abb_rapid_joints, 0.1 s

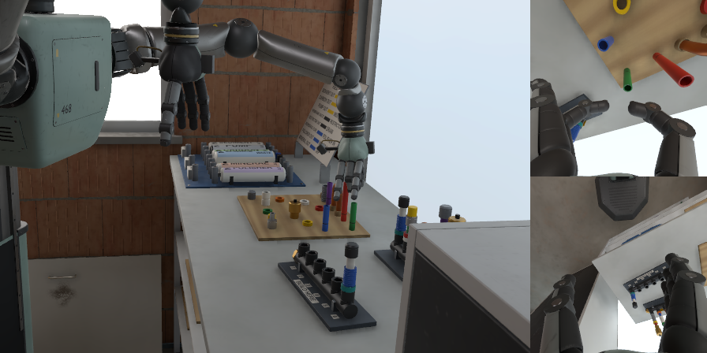R joints 141 25 -103 126 -68 43 104, 361 -65 361, 0 0 -100, 0 100 0, 126, tips 0 -75 145, 23 74 147, 0 74 147, -23 74 147. L joints 103 45 -126 59 -62 23 7, 655 467 120, 13 -8 -99, 20 98 -5, 24, tips 0 22 129, 23 -97 134, 0 -20 130, -23 -102 129. Torso joints 800. Base. Camera 711 -1074 573, -18 95 -27, 98 20 4
T_ROB_R: MoveAbsJ [141.4,25.1,-102.7,126.5,-68.4,42.8,104.4], vmax, fine, tool0;
T_ROB_R: g_MoveTo 126.1;
T_ROB_R: Set_thumb [0.0,-75.3,145.1];
T_ROB_R: Set_index [23.0,73.6,146.7];
T_ROB_R: Set_middle [0.0,73.6,146.7];
T_ROB_R: Set_ring [-23.0,73.6,146.7];
T_ROB_L: MoveAbsJ [103.1,45.5,-125.9,59.2,-62.2,23.3,6.6], vmax, fine, tool0;
T_ROB_L: g_MoveTo 24.1;
T_ROB_L: Set_thumb [0.0,21.8,128.8];
T_ROB_L: Set_index [23.0,-97.2,133.8];
T_ROB_L: Set_middle [0.0,-20.0,130.3];
T_ROB_L: Set_ring [-23.0,-102.3,128.8];
Set_torso [799.6];
Set_base [0.0,0.0,0.0];

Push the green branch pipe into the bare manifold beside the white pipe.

T_ROB_R: MoveAbsJ [141.4,25.2,-102.7,126.6,-68.4,42.8,104.4], vmax, fine, tool0;
T_ROB_L: MoveAbsJ [101.6,45.6,-126.2,57.4,-61.0,23.7,5.6], vmax, fine, tool0;
T_ROB_L: g_MoveTo 23.8;
T_ROB_L: Set_thumb [0.0,21.7,128.9];
T_ROB_L: Set_index [23.0,-101.9,129.5];
T_ROB_L: Set_middle [0.0,-19.8,130.1];
T_ROB_L: Set_ring [-23.0,-102.8,128.5];
Set_base [-0.1,0.0,0.0];
